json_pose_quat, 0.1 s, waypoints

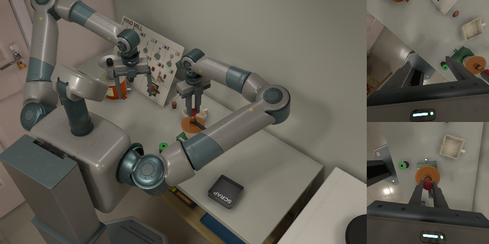R 494 -143 226, 1 0 -100, 88 -47 1, 27. L 423 97 269, 0 1 -100, 63 -77 0, 111. Base. Camera -386 -627 1217, 59 36 -72, 51 -86 0
{"right": {"position": [0.494, -0.143, 0.226], "rotation": [0.002, 0.857, 0.516, 0.002], "gripper": 0.027}, "left": {"position": [0.423, 0.097, 0.269], "rotation": [0.003, -0.942, -0.336, -0.002], "gripper": 0.111}, "base": [0.000, 0.000, 0.000]}

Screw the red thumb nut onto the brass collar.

{"right": {"position": [0.494, -0.144, 0.212], "gripper": 0.024}, "left": {"position": [0.423, 0.097, 0.270], "rotation": [0.000, -0.942, -0.336, 0.001]}, "base": [0.000, -0.001, 0.000]}
